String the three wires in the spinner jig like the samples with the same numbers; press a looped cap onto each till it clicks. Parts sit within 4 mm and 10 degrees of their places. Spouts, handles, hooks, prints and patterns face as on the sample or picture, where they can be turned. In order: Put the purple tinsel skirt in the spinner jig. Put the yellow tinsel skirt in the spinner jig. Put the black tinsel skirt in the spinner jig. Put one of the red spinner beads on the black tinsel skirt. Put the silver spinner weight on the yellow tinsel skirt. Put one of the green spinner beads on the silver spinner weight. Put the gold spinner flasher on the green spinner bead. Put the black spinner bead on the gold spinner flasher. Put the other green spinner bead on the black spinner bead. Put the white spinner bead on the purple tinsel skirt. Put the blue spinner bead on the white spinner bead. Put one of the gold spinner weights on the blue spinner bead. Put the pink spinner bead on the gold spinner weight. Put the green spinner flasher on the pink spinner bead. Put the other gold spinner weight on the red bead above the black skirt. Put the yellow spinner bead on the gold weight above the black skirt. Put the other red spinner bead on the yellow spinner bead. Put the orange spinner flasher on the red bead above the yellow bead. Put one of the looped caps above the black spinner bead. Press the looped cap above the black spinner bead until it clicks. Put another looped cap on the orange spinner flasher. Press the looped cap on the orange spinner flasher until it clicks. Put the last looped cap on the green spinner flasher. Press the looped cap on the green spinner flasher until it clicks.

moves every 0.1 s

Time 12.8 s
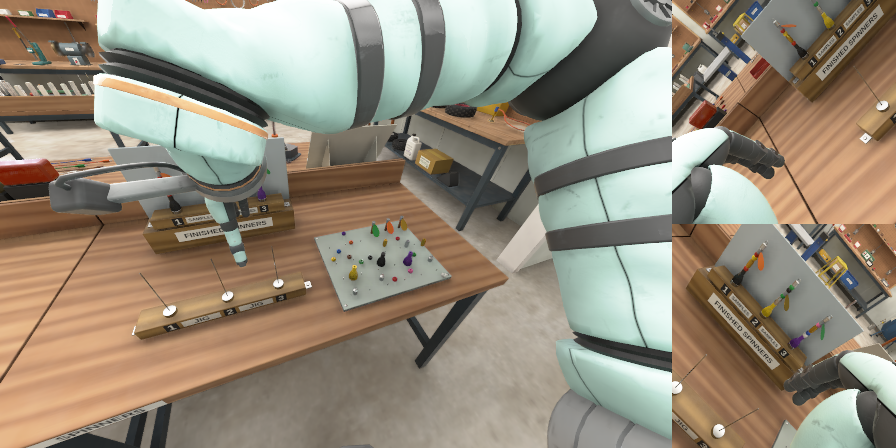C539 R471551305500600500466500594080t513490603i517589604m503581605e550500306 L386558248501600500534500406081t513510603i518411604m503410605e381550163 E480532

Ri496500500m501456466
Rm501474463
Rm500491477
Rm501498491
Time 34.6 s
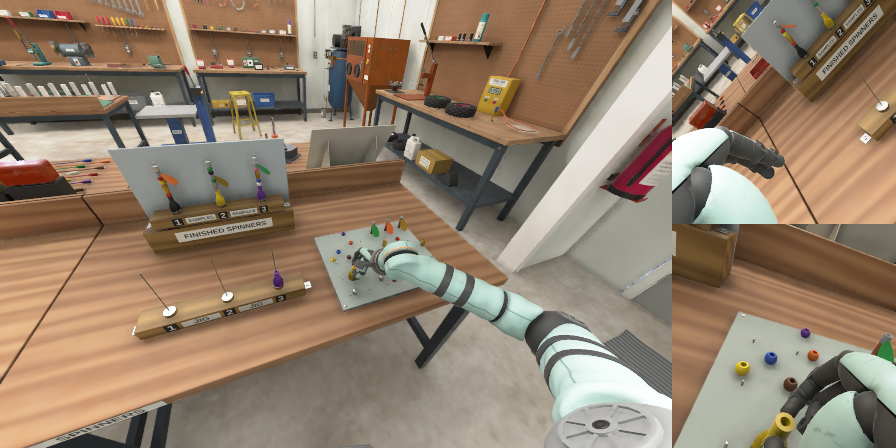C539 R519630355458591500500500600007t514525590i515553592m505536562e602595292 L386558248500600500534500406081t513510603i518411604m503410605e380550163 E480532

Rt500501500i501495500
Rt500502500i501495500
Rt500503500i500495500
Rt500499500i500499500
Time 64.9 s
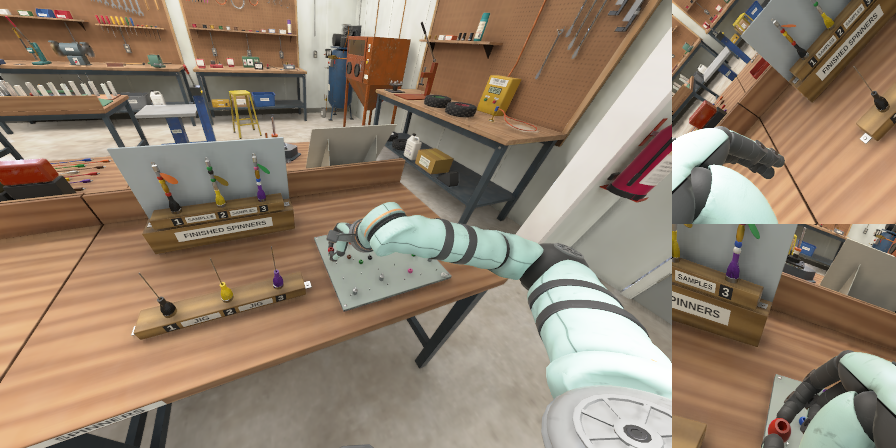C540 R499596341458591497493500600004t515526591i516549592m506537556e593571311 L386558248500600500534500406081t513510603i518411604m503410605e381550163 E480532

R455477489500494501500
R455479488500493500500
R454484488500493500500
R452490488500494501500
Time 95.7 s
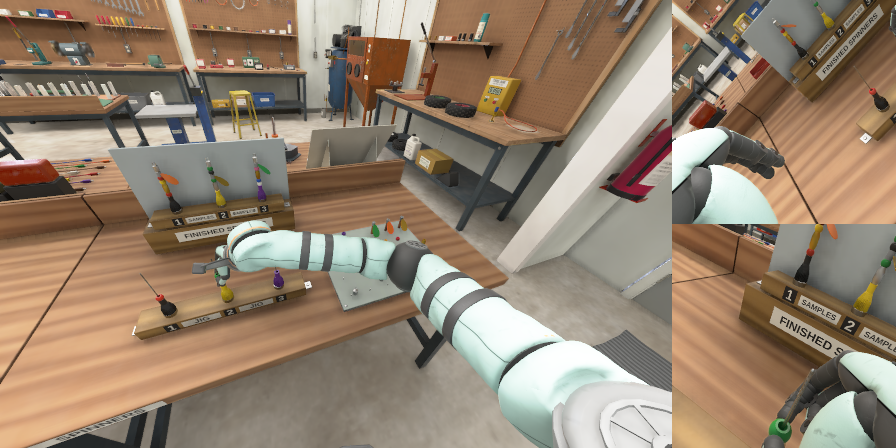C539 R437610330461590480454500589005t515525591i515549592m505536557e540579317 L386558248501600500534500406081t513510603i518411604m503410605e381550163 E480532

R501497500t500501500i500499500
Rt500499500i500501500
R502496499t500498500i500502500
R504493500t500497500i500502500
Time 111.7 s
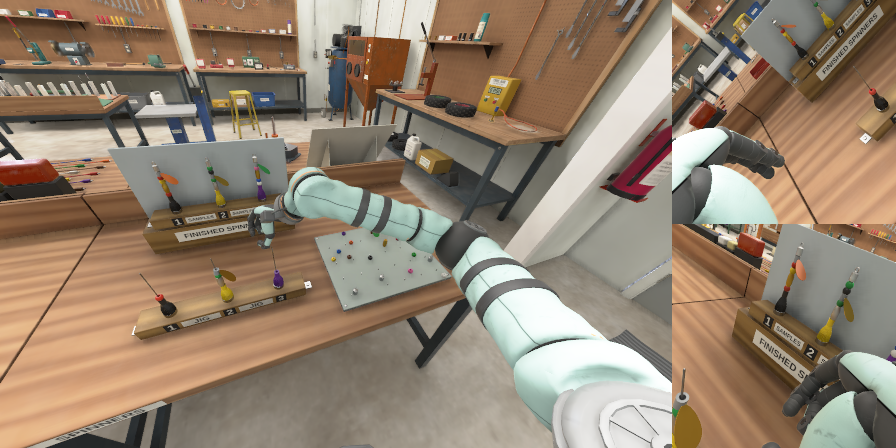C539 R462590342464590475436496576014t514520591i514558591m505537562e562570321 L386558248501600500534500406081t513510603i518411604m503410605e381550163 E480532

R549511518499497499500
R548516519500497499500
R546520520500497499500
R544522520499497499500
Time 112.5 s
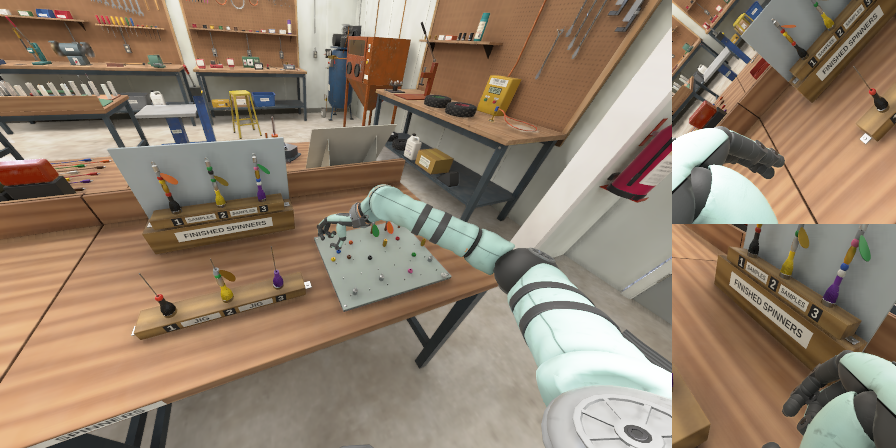C539 R502609360468590471429498571014t514520591i514558591m505537562e589576312 L386558248501600500534500406081t513510603i518411604m503410605e381550163 E480532

R544522520500497499500
R543522519500497499500
R542523519500497499500
R542523519500497499500
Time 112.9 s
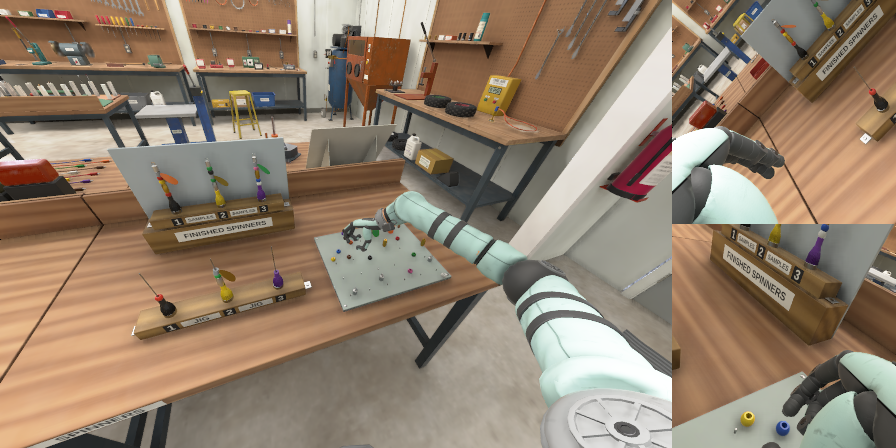C539 R521620369470590469426499567014t514520591i514558591m505537562e593580308 L386558248500600500534500406081t513510603i518411604m503410605e381550163 E480532

R541523519500497499500
R536520516
R529517513501498499500
R520512509
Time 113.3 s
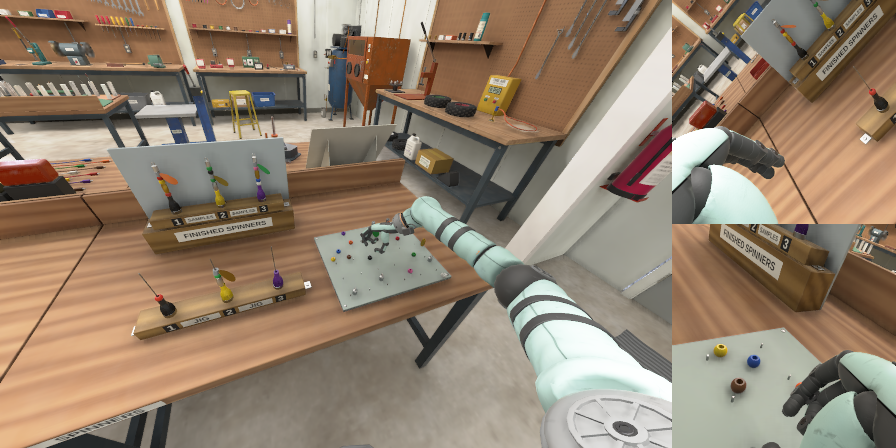C540 R536629376472590468424499565014t514520591i514558591m505537562e590583308 L386558248500600500534500406081t513510603i518411604m503410605e380550163 E480532

R512506505
R506502502500500499500
hold
hold
hold
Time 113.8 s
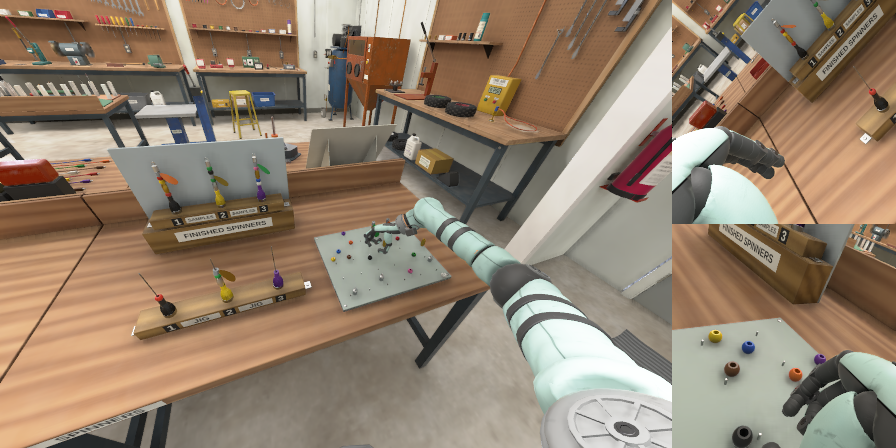C540 R538631377472591468424500565014t514520591i514558591m505537562e589583309 L386558248500600500534500406081t513510603i518411604m503410605e381550163 E480532

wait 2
R499499498
hold
R500498499
hold
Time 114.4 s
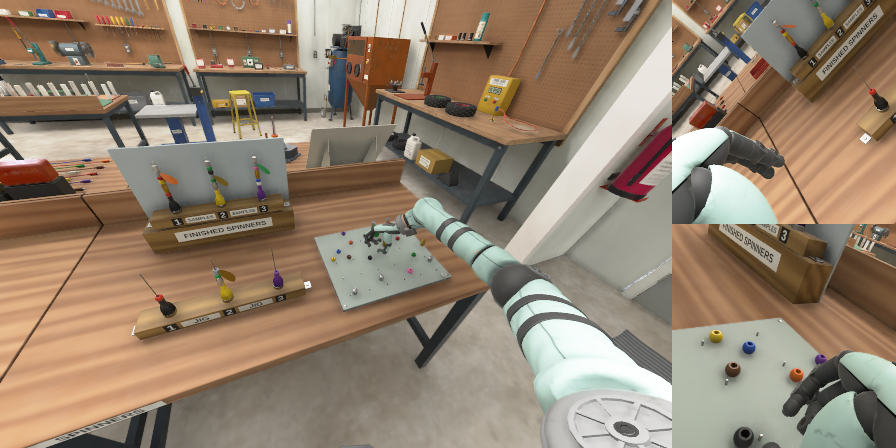C540 R537631377473591468424500565014t514520591i514558591m505537562e589583309 L386558248500600500534500406081t513510603i518411604m503410605e381550163 E480532

hold
R498501495
R494504491
R493508490
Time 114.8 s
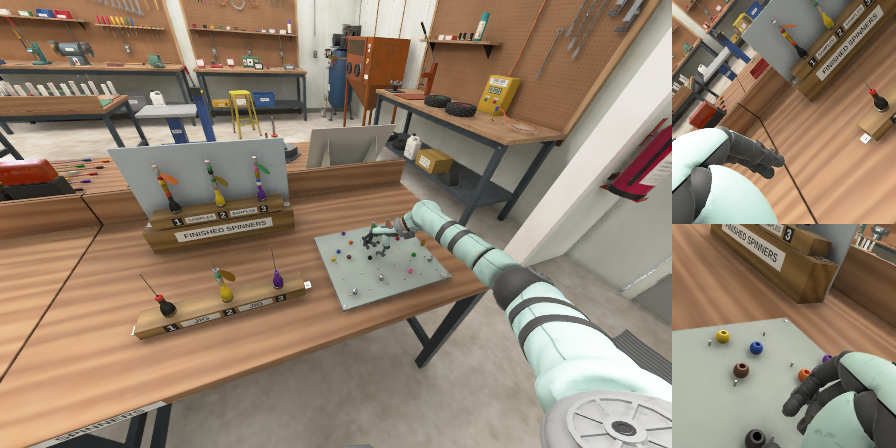C540 R536632375473591468424500565014t514520591i514558591m505537562e590584308 L386558248500600500534500406081t513510603i518411604m503410605e381550163 E480532

R494512491
R496512494
R499510498
R500505499
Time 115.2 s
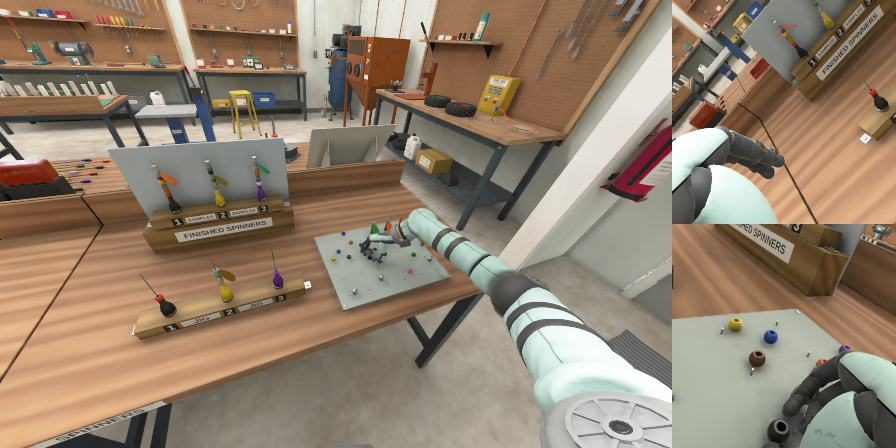C540 R534638373472591468424500565014t514520590i514558591m505537562e590587306 L386558248500600500534500406081t513510603i518411604m503410605e381550163 E480532

hold
hold
Rt500503500i500498500
Rt500505500i500495500
hold
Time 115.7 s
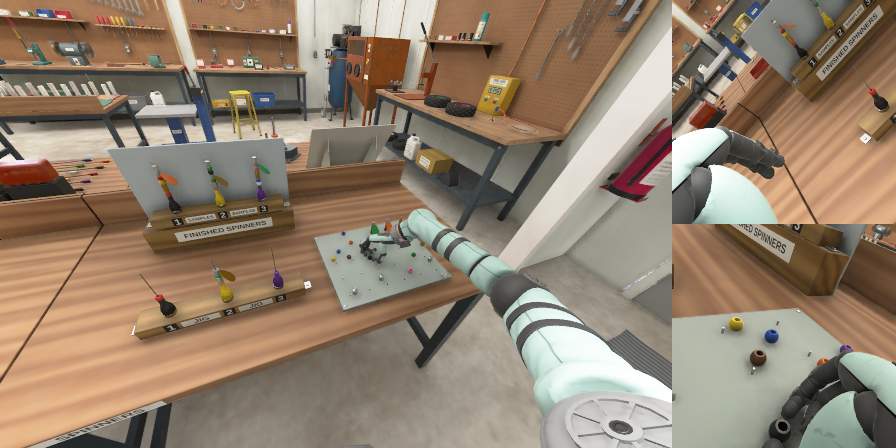C539 R534638373473591468424500565009t514524590i515555591m505537562e590587306 L386558248500600500534500406081t513510603i518411604m503410605e381550163 E480532

Rt500503500i500495500
Rt500502500i500495500
Rt500502500i500495500
Rt500502500i501495500
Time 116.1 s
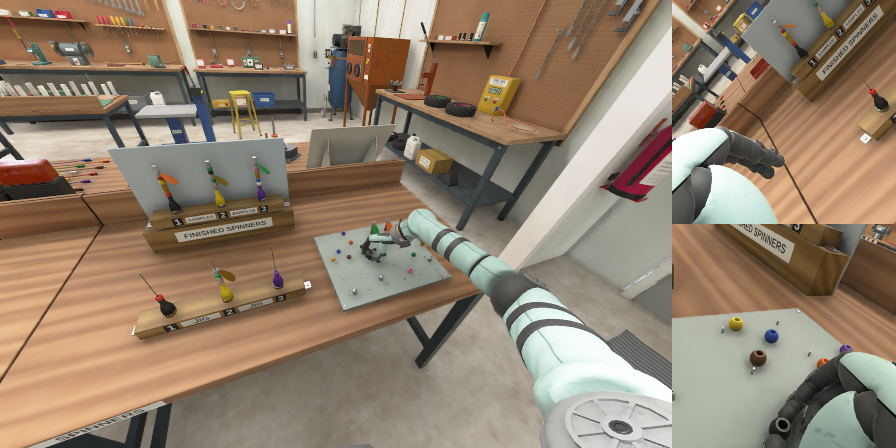C539 R534638373473591468424500565005t514526591i515550592m505537562e590587306 L386558248500600500534500406081t513510603i518411604m503410605e381550163 E480532

Rt500500499i500499499
Rt500501499i500498498m500500498
Rm500500497
Rt500502499i500498499
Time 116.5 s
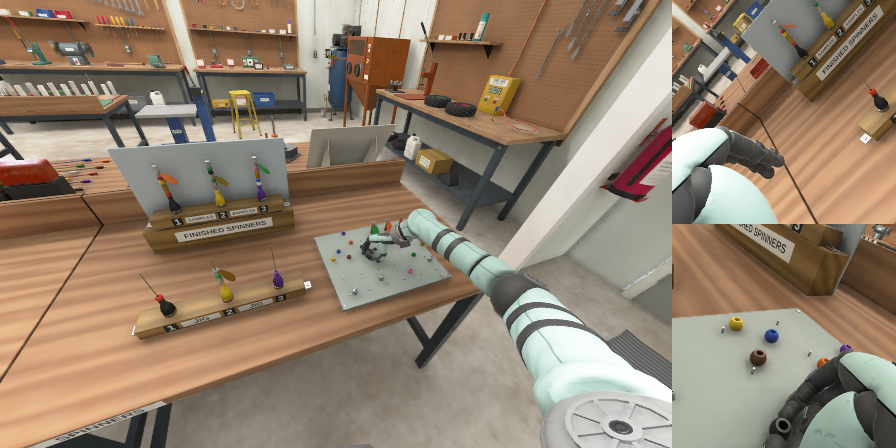C540 R534638373473591468424500565005t514526590i515549591m505537560e590587306 L386558248500600500534500406081t513510603i518411604m503410605e381550163 E480532

Rm500500497
hold
R500497499
R500492499
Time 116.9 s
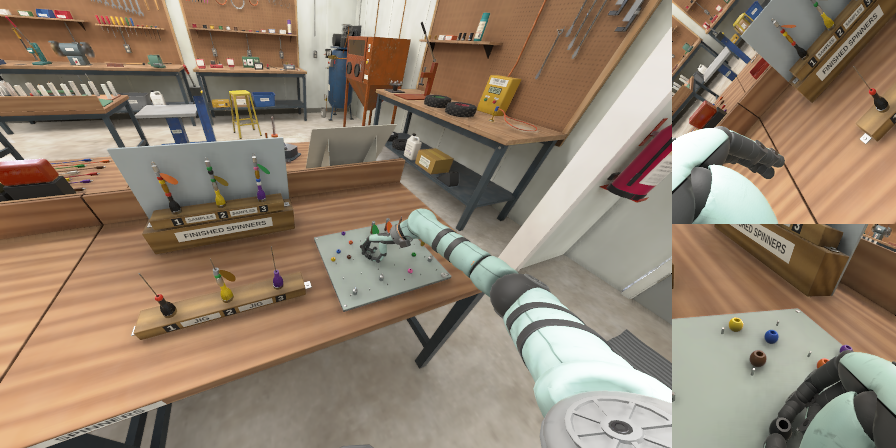C540 R534637373473591468424500565004t514526590i515550591m505537558e590587306 L386558248500600500534500406081t513510603i518411604m503410605e381550163 E480532

R500484499
R500473499
R497465497
R484462492500502500500
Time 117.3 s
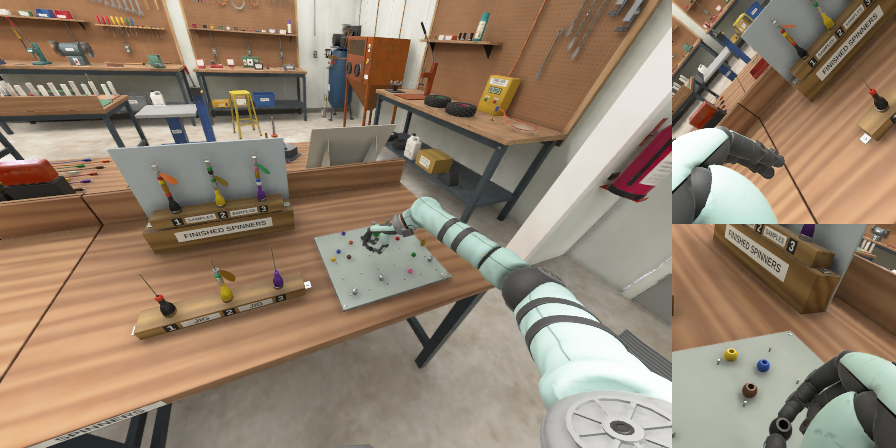C540 R532625372473591468424500565004t514526590i515550591m505537558e593583306 L386558248500600500534500406081t513510603i518411604m503410605e380550163 E480532

R472462487500503500500
R464466483500504501500
R460470481499505501500
R458471480499505501500t501502500i501497499m500500499
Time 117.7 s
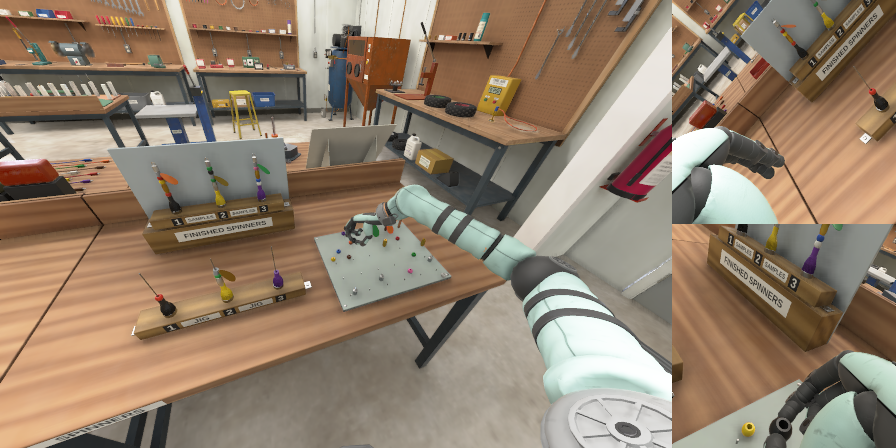C539 R516611365470591470429500570004t514526590i515550591m505537558e595577308 L386558248500600500534500406081t513510603i518411604m503410605e381550163 E480532

R458472480500505501500
R458472480500505501500
R458472480499505501500t500503499i500497499m500500499
R458472480499505500500
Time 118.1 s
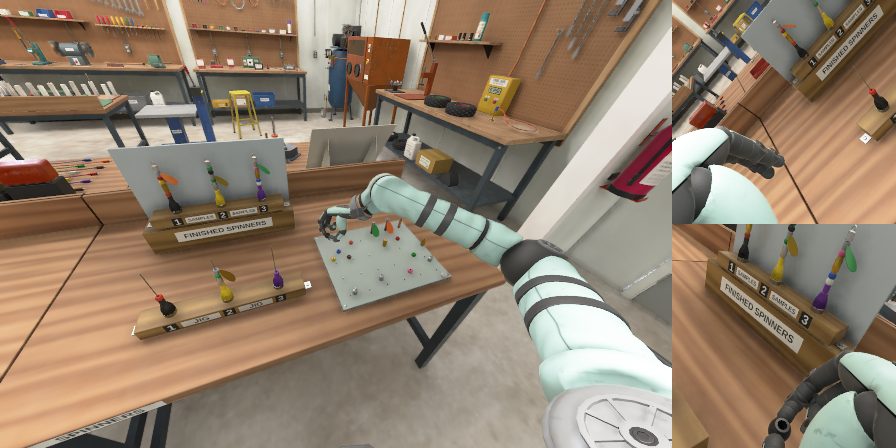C539 R497599357468590472435500576004t515526590i515549591m505537556e590571313 L386558248500600500534500406081t513510603i518411604m503410605e381550163 E480532

R458472480500505500500
R458474480500505501500
R457477480500505501500
R455483479500505501500
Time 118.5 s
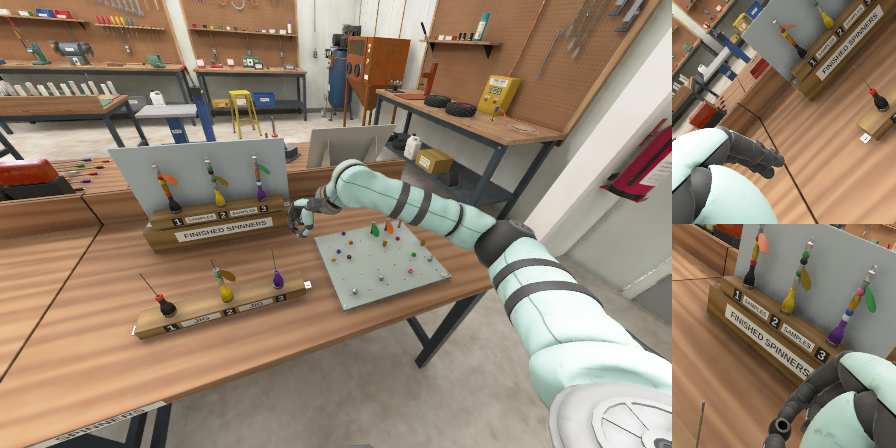C539 R477589348466590475441500580004t515526590i515549592m505537556e578566319 L386558248500600500534500406081t513510603i518411604m503410605e381550163 E480532

R453489477500505501500
R453496477500505501500
R453500478500505501500
R453501478500505501500
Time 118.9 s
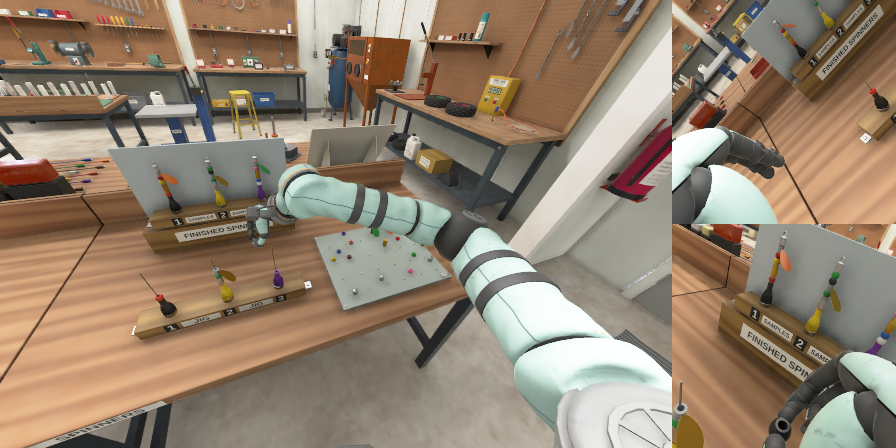C539 R456588338463590477447500585004t515526590i515549592m505537556e560565322 L386558248500600500534500406081t513510603i518411604m503410605e381550163 E480532

R455501478500505500500
R461502481500505500500
R469504485500504501500
R480506489
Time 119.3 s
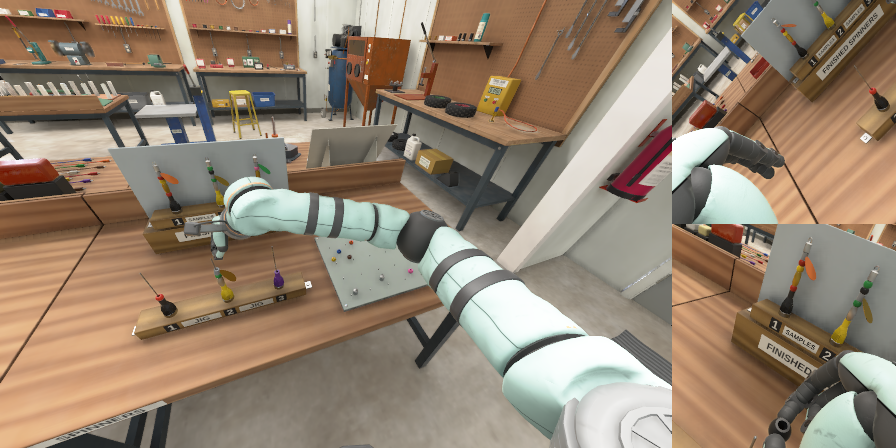C539 R439591331462590479452500588004t515526590i515549592m505537556e543565321 L386558248501600500534500406081t513510603i518411604m503410605e381550163 E480532

R490506493500502501500
R497503497
Rm500500501
hold
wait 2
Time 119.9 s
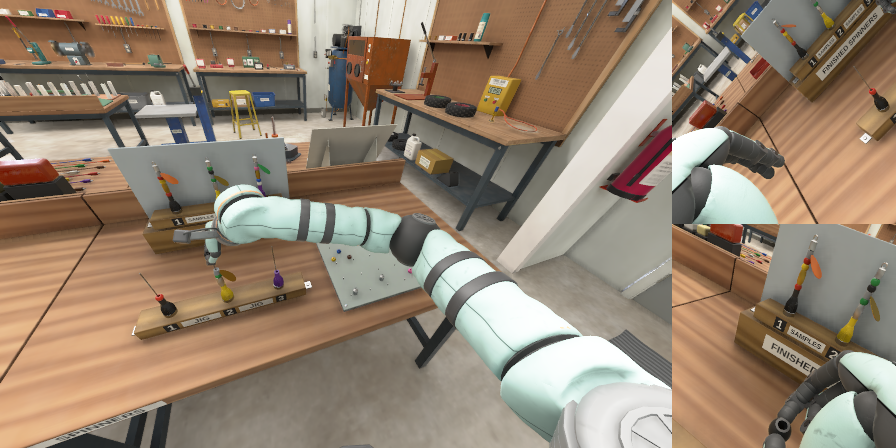C539 R437592330461590479454500589004t515526590i515549592m505537557e539566321 L386558248501600500534500406081t513510603i518411604m503410605e381550163 E480532

hold
R502498500
hold
R502499500
hold
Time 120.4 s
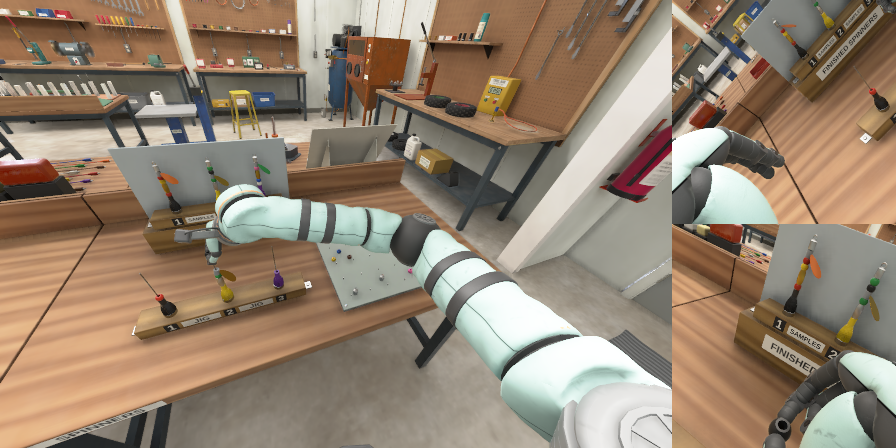C539 R437592330461590479454500589004t515526590i515549592m505537557e540566321 L386558248501600500534500406081t513510603i518411604m503410605e381550163 E480532

hold
R501502499
R501505499
R502506500
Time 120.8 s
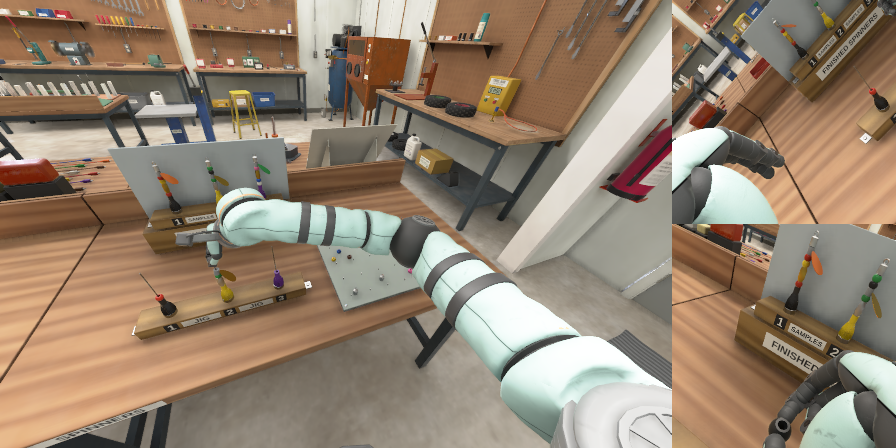C539 R437594330461590479454500589004t515526590i515549592m505537557e540567320 L386558248501600500534500406081t513510603i518411604m503410605e381550163 E480532

R502507500
R501512499
R501517499
R501516499
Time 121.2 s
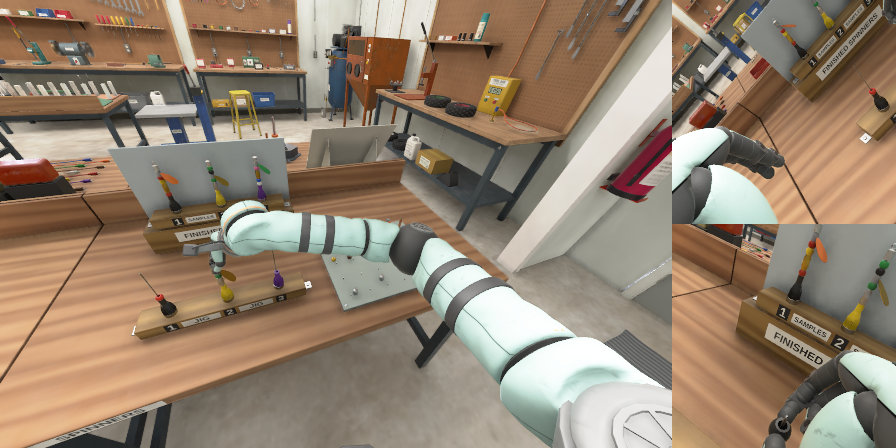C539 R437601330461590479454500589004t515526590i515549592m505537557e540571320 L386558248501600500534500406081t513510603i518411604m503410605e381550163 E480532

R502512499
R501506499
R501501499
hold
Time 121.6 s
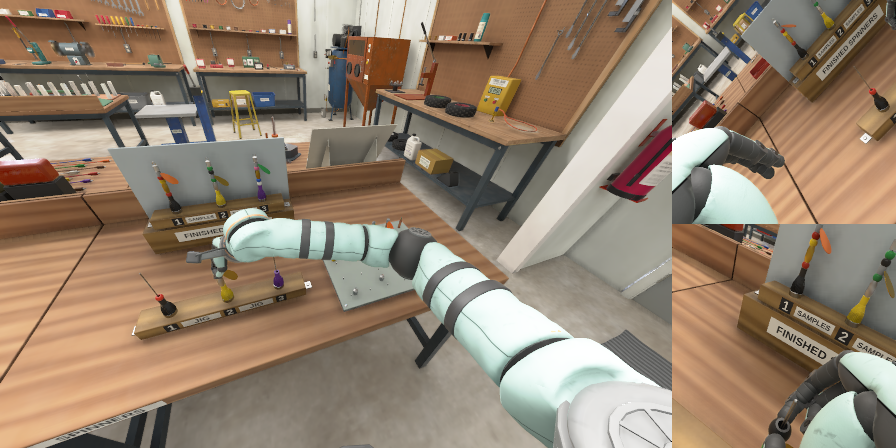C539 R437604330461590479454500589004t515526590i515549592m505537557e540573319 L386558248501600500534500406081t513510603i518411604m503410605e381550163 E480532

hold
hold
Rt500501500i500499500
R502497500t499500500i500499500
